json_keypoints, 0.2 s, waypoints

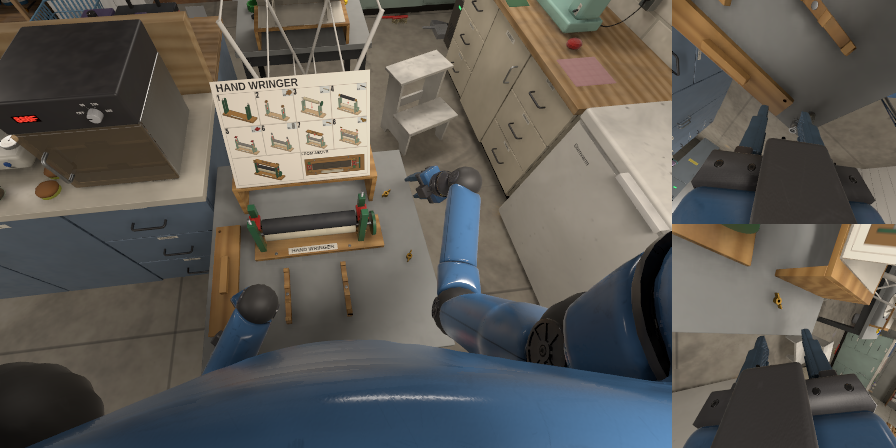R 611 -316 155, 55 23 -80, 68 43 59, 49. L 285 200 138, 15 35 -93, -84 -46 -31, 44. Base. Head -7 62. Camera 94 -8 930, 47 -6 -88, -12 -99 0
{"right": {"points": [545.0, -344.2, 251.7, 587.6, -330.9, 135.1, 634.5, -301.4, 175.9]}, "left": {"points": [267.3, 158.5, 248.9, 258.7, 185.6, 128.1, 312.0, 214.7, 147.6]}, "base": [0.0, 0.0, 0.000], "head": [-0.120, 1.077]}

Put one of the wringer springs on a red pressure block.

{"right": {"points": [545.2, -344.2, 251.4, 587.7, -330.9, 134.8, 634.6, -301.4, 175.6]}, "left": {"points": [244.2, 153.5, 230.2, 217.5, 196.4, 116.8, 277.4, 215.3, 127.7]}, "base": [-0.2, -0.1, 0.000]}
